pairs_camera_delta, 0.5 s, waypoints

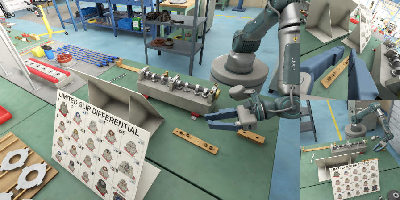R 221 70 656, -91 19 37, 14 -69 71, 17. Base. Camera 633, -7 -76 -64

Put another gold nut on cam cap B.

position x=+0 y=+81 z=+47 rotation rx=-0.3 ry=-1.1 rz=-0.5 | base forward=+0 left=+0 turn_left=+0.0
